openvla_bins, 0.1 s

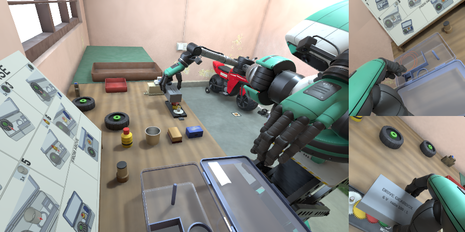R -18 -132 908, -8 85 51, -95 9 -31, 53, tips 15 11 125, 24 79 125, 7 79 125, -10 42 56, -22 42 51. L 209 55 354, -7 85 52, 92 -15 37, 96, tips 15 12 123, 21 -106 124, 4 -106 125, -13 -107 122, -28 -104 102. Base. Camera 452, 8 -85 -52

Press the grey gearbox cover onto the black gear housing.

130 131 126 128 128 128 102 128 128 128 128 128 128 128 128 128 128 128 128 128 128 128 128 128 128 128 128 128 255 128 128 128 128 128 128 128 128 128 128 128 128 128 128 128 128 128 128
